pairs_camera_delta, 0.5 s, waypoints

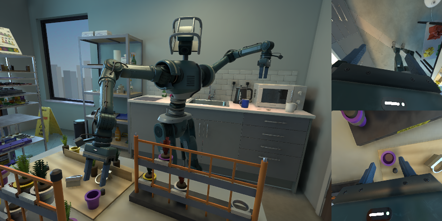R -253 247 579, -15 98 -11, -92 -10 38, 65. L 695 -241 1162, -3 98 22, -70 14 -70, 110. Base. Camera 482, 3 -98 -22

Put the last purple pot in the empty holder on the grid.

R: position x=-3 y=+8 z=-5 rotation rx=-0.1 ry=+0.0 rz=+0.1 | L: position x=+0 y=+0 z=+1 | base forward=+0 left=+0 turn_left=+0.0
